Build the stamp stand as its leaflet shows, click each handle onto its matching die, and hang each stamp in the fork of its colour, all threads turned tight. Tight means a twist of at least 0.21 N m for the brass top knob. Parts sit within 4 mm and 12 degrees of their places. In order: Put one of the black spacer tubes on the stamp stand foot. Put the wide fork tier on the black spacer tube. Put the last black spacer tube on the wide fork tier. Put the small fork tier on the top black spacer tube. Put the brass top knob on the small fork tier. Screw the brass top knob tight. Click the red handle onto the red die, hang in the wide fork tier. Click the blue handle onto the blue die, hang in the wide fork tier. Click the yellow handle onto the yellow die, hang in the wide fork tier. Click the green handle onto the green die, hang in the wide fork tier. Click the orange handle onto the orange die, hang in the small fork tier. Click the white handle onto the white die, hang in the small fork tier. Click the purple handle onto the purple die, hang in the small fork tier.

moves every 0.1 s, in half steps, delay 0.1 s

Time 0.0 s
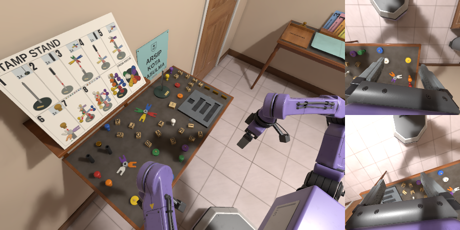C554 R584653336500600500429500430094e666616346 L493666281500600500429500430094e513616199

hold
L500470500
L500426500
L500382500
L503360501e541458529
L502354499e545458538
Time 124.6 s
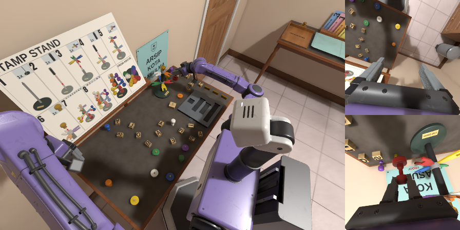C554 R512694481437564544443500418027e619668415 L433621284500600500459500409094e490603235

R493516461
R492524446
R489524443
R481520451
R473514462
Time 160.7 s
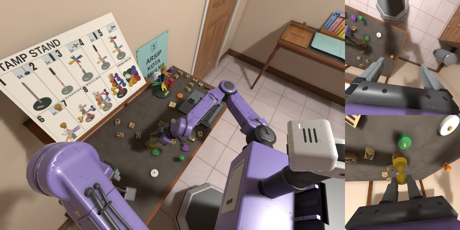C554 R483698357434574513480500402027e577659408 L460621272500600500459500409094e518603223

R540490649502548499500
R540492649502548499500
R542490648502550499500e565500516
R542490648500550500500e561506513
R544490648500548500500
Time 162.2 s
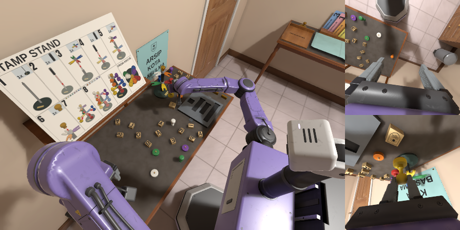C554 R507693443479574563405500468027e603659415 L460621272500600500459500409094e518603223

R502500513
hold
hold
hold
hold
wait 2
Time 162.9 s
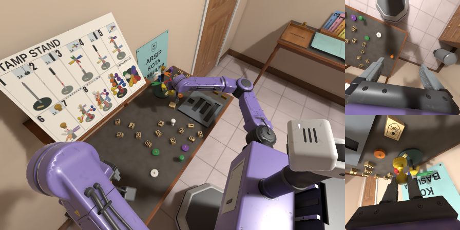C554 R507694446482574565404500474027e600659415 L460621272500600500459500409094e518603223

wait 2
R479512497500502500500
R457522494
R441530497
R439528502
R455520517
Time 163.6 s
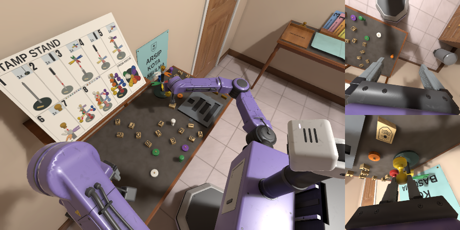C554 R501697446483574565403501475027e595659414 L460621272500600500459500409094e518603223

R473510526
R486508527
R494508520
hold
hold
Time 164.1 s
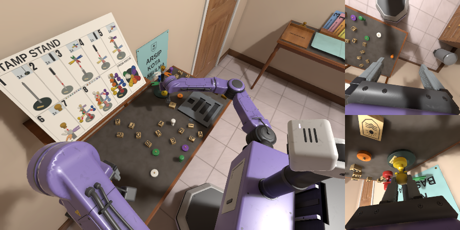C554 R496700450483574565403500475027e589659413 L460621272500600500459500409094e518603223

hold
hold
R500500500500500500515
hold
hold
hold
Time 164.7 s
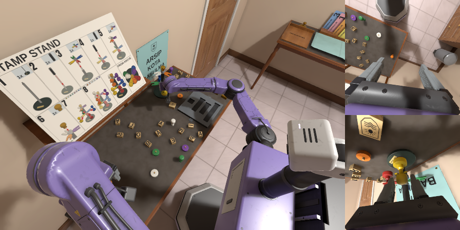C554 R495700450483574565403500474042e589659413 L460621272500600500459500409094e518603223

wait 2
R505478478500492500506
R510460455500484500500
R515458429498464501500e552496511
R518472416497448499500e568506512
R519490405497434499500
R521502399499430498500
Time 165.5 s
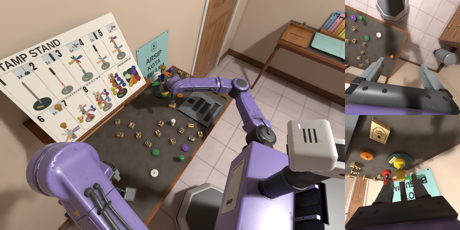C554 R497695441473574561408500460048e596658414 L460621271500600500459500409094e518603223

R520508393499426498500
R523510389499426498500
R524512387497426499500
R525514386497426499500
R526514388497426499500
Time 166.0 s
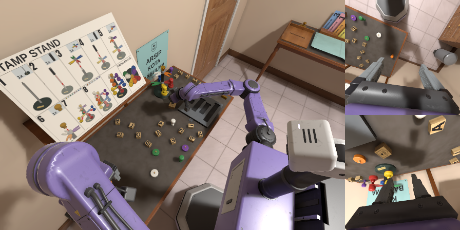C554 R501696420448575541439501421048e612661415 L460621271500600500459500409094e518603224

R527514385498426496500
R527514385499426498500
R529514384499426498500
R530514386499426498500
R532514387499426498500
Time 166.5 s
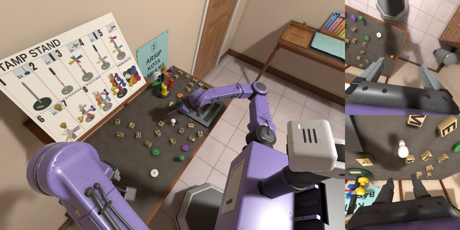C554 R507698397436576510485501401048e623662413 L460621272500600500459500409094e518603224

R532514387499426498500
R534514386499426498500
R536514385498426496500
R537512387501426497500
R537512387501424497500
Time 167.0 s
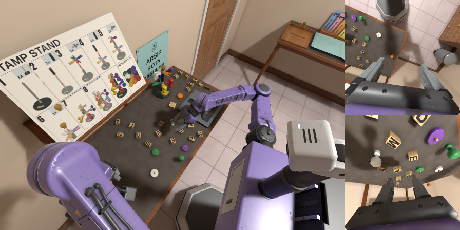C554 R513701375440577478535501406048e626663413 L460621272500600500459500409094e518603224

R538514389501424497500
R540516392499426498500
R539518397499426498500e447504510
R536524408501426497500e439508511
R531528421502430499500
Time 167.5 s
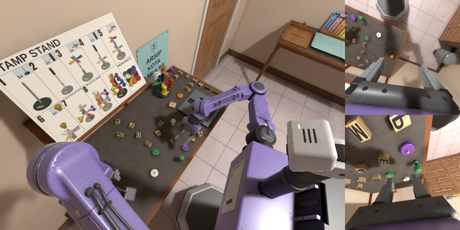C554 R521704353460578452577500436048e619662414 L460621272500600500459500409094e518603224

R519522447500450500500
R510512471
hold
hold
hold
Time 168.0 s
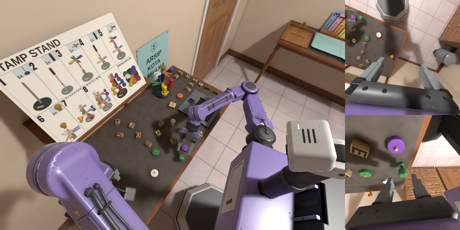C554 R525708342478579442593500464048e610664415 L460621272500600500459500409094e518603224

hold
hold
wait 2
R498508496488500503500
R497516490477498507500
R493528481469500510500
